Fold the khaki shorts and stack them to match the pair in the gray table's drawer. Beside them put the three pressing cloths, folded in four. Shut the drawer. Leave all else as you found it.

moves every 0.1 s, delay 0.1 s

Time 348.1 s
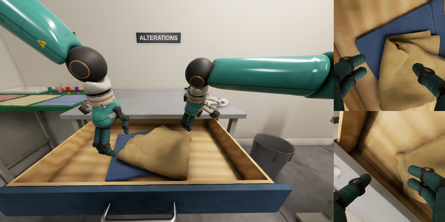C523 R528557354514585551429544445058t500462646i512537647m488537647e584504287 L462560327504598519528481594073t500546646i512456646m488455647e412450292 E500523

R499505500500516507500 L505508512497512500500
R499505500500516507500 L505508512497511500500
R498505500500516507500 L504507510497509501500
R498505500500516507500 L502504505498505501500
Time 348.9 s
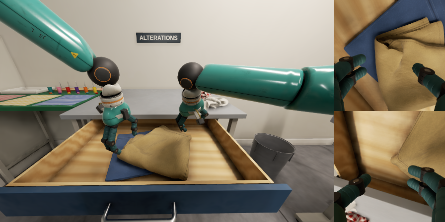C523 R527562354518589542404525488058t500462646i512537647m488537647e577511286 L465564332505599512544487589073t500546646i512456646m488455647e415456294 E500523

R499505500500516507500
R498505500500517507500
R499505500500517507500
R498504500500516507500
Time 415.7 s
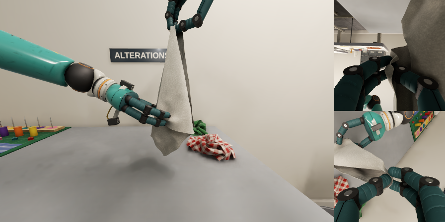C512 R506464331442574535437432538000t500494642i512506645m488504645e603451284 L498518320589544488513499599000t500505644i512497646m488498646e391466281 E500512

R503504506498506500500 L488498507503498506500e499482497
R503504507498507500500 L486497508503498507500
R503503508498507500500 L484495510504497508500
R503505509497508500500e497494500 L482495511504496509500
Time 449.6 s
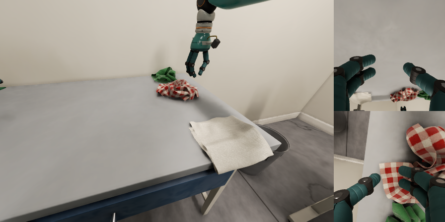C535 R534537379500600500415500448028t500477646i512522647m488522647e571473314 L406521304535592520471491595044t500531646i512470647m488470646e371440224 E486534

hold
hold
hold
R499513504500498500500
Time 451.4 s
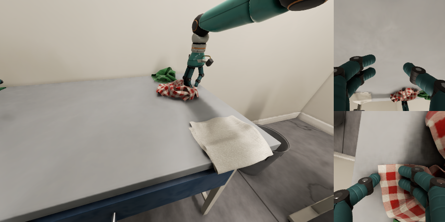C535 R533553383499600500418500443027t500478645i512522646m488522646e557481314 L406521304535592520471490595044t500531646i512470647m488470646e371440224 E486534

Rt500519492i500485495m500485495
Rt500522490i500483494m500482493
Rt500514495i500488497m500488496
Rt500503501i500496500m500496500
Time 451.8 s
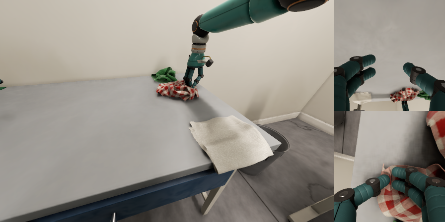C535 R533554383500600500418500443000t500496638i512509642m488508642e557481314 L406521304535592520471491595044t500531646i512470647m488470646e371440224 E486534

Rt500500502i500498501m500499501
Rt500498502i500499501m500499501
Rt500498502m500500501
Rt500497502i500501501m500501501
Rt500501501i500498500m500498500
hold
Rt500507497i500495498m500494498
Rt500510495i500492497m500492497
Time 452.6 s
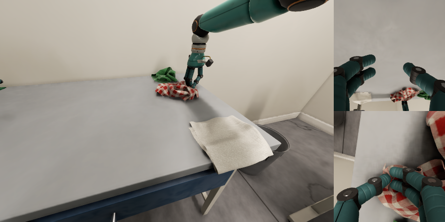C535 R533554383500600500418500443000t500495642i512508644m488506644e557481314 L406521304535592520471490595044t500531646i512470647m488470646e371440224 E486534

Rt500516491i500486494m500487494
Rt500518489i500484493m500485493
Rt500519489
Ri500484493m500486493
hold
Ri500483493m500486493
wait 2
R500498500
R500495500t500519488i500483492
R500492500m500486493
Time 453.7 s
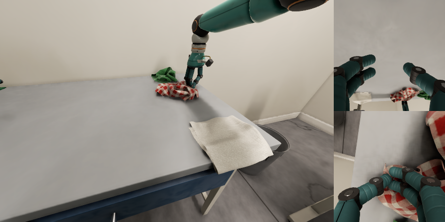C535 R533553383500600500418500443000t500495642i512508645m488505644e558480314 L406521304535592520471491595044t500531646i512470647m488470646e371440224 E486534

R500490499
R498484497
R496477494
R495473492e518485501
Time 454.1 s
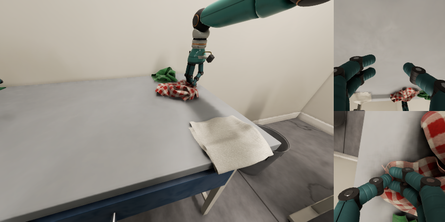C535 R532546382500600500418500443000t500495642i512508645m488505644e563477314 L406521304535592520471490595044t500531646i512470647m488470646e371440224 E486534

R496475492
R497485495
R498496498
hold
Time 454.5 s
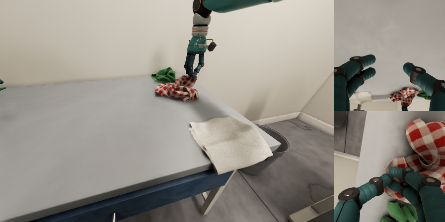C535 R531539379500600500418500443000t500495642i512508645m488505644e567474315 L406521304535592520471490595044t500531646i512470647m488470646e371440224 E486534

hold
R493480493503496501500 L502500500500500498500
R485461485507492503500 L504500501500500495500
R482453481508491504500 L505499501501501494500
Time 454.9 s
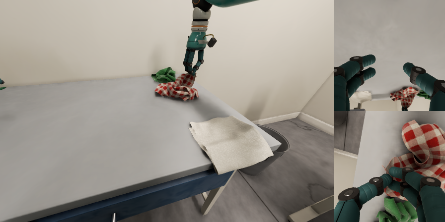C535 R528530376498600505421502438000t500495642i512508645m488505644e574470314 L407521304538590520471491595044t500531646i512470647m488470646e371440224 E486534

R482455480507492504500 L505500500501501494500
R481456482507492504500e518479496 L505500501501500495500
R481458482508491504500m500486493 L505500501501500495500
R481462481508491503500 L505500500501501494500
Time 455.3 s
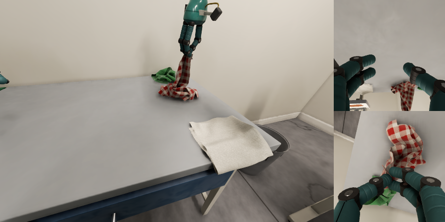C535 R519511368491598516430505429000t500495642i512508645m488504644e583462312 L410521304545587521471493595044t500531646i512470647m488470646e370442224 E486534

R480465481508491502500 L505500500501501494500
R479469481507491501500 L505500500500501494500
R479470481507491502500 L505500501501501494500
R480471481508492502500 L505501501501500495500
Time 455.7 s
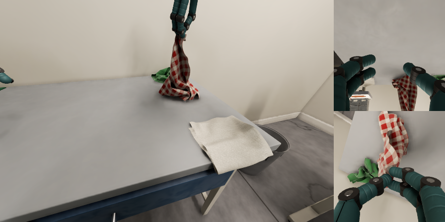C535 R510497360485595526440512421000t500495642i512508645m488504644e584457312 L412521304554582521472494596044t500531646i512470647m488470646e370443224 E486534

R479470481508492501500 L505500501501500495500
R479471481508491501500 L505500501501501494500
R479472481508491502500 L505500501500501494500
R480472482508492501500 L505500500500501494500
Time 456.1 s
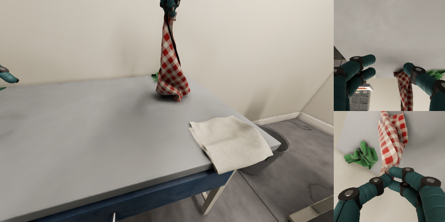C535 R501484352479591536450521416000t500495642i512508645m488504644e583452312 L414521305560577521472496596044t500531646i512470647m488470646e369445224 E486534

R481473482508492501500 L506500500501500495500
R483476482507492500500e494486499 L506500500501500495500
R485479483507493500500 L505500501501501494500
R487481483507493500500 L505500501501501494500
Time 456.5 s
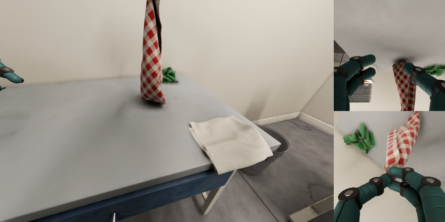C535 R493473344474586544459531414000t500495642i512508645m488504644e579446311 L417521305567571521473497596044t500531646i512470647m488470646e369447225 E486534

R488483484506494499500 L505501500500501494500
R488482484507494499500 L505500501501500494500
R487482483507494499500 L505500501501500495500
R488483483507494499500 L505500500501501495500
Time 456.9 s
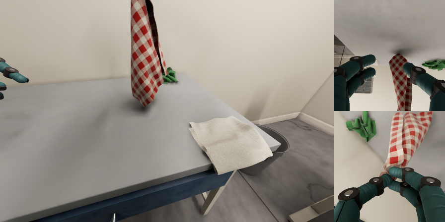C535 R488465337470581550468541415000t500495642i512508645m488504644e576442311 L419521305573565522473498596044t500531646i512470647m488470646e369450225 E486534

R488482484507494499500 L506500500501501494500
R487482484507493499500 L506501501500500494500
R487482484507493499500 L505500501500500495500
R488483484507494499500 L505500500501501495500
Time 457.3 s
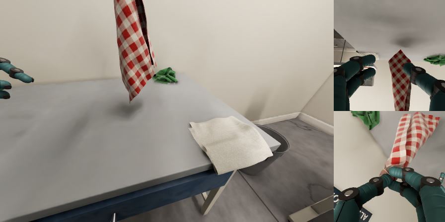C535 R482457330466576555477550417000t500495642i512508645m488504644e572437311 L422521306578559521474500597044t500531646i512470647m488470646e369452226 E486534

R489484485506495499500 L505500500501501495500
R493490491504497499500 L503500500500500496500
hold
R500501500500499500500
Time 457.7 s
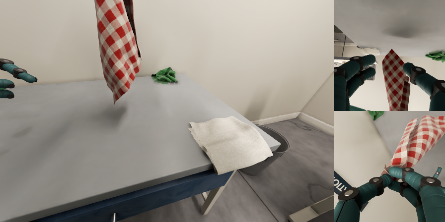C535 R479453326465573558482556419000t500495642i512508645m488504644e568434310 L423520306581554521474500597044t500531646i512470647m488470646e369454227 E486534

hold
hold
hold
hold
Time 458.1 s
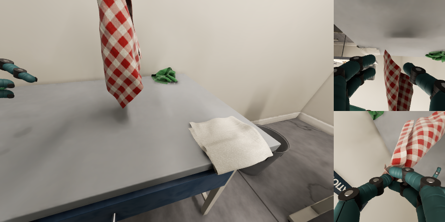C535 R479453326464573558482556419000t500495642i512508645m488504644e569434310 L423520306581554521474500597044t500531646i512470647m488470646e369454227 E486534

R500500500 E505492
E519469
E537440
E550420
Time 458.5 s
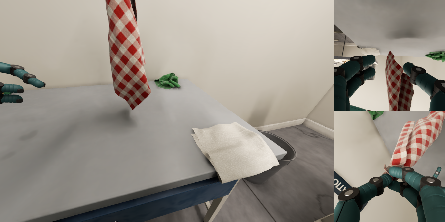C529 R486455327468573560477556420000t500495642i512508645m488504644e574437305 L429523310583554516481500598044t500531646i512470647m488470646e369456235 E490528

E549421
E535443
hold
hold
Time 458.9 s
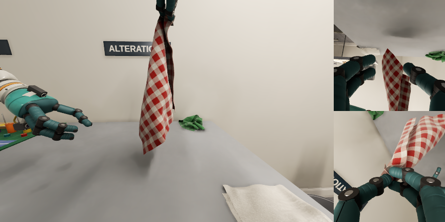C513 R503462328479573565463556425000t500495642i512508645m488504644e586443291 L444529321584554501498500600044t500531646i512470647m488470646e372462257 E499512

hold
hold
hold
hold
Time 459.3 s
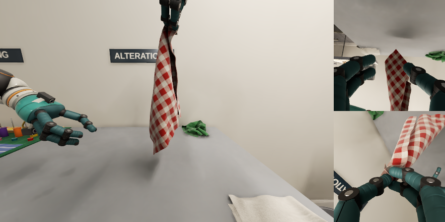C512 R504462328479573565463556426000t500495642i512508645m488504644e587443290 L445529321584554501499500600044t500531646i512470647m488470646e372463259 E500511

hold
hold
hold
hold
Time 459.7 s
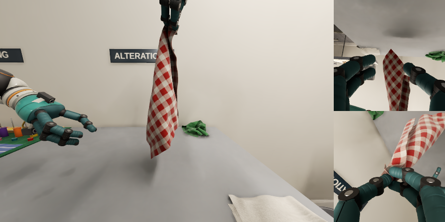C512 R504462328479573565463556426000t500495642i512508645m488504644e587443290 L445529321584554501499500600044t500531646i512470647m488470646e372463259 E500511

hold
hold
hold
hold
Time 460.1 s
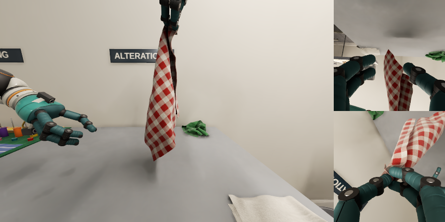C512 R504462328479573565463556426000t500495642i512508645m488504644e587443290 L445529321584554501499500600044t500531646i512470647m488470646e372463259 E500511

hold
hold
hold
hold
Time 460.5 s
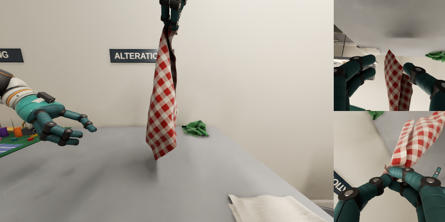C512 R504462328479573565463556426000t500495642i512508645m488504644e587443290 L445529321584554501499500600044t500531646i512470647m488470646e372463259 E500511

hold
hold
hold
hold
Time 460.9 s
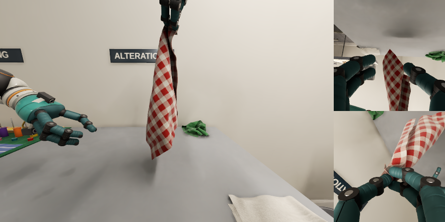C512 R504462328479573565463556426000t500495642i512508645m488504644e587443290 L445529321584554501499500600044t500531646i512470647m488470646e372463259 E500511

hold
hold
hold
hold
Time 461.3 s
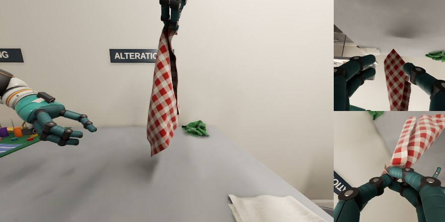C512 R504462328479573565463556426000t500495642i512508645m488504644e587443290 L445529321584554501499500600044t500531646i512470647m488470646e372463259 E500511

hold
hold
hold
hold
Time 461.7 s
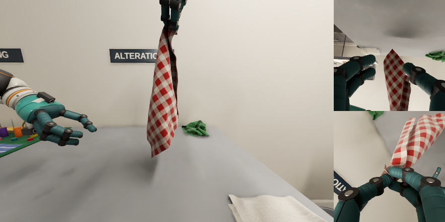C512 R504462328479573565463556426000t500495642i512508645m488504644e587443290 L445529321584554501499500600044t500531646i512470647m488470646e372463259 E500511

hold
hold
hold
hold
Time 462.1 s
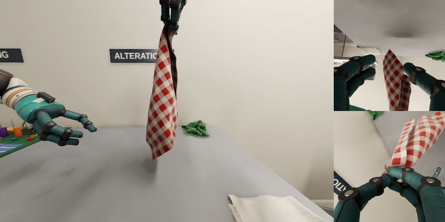C512 R504462328479573565463556426000t500495642i512508645m488504644e587443290 L445529321584554501499500600044t500531646i512470647m488470646e372463259 E500511

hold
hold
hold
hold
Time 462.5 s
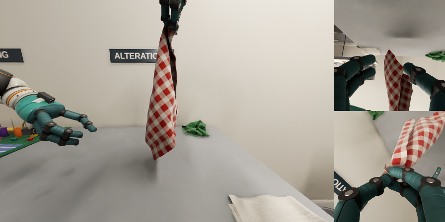C512 R504462328479573565463556426000t500495642i512508645m488504644e587443290 L445529321584554501499500600044t500531646i512470647m488470646e372463259 E500511

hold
R502500499500494500500 L501499502500501498500
R503500499500488500500 L502497503500503497500t500499500m500501500
R505500500500485500500 L503496504500503496500
R505499500500485500500 L502495504500502496500i500501500
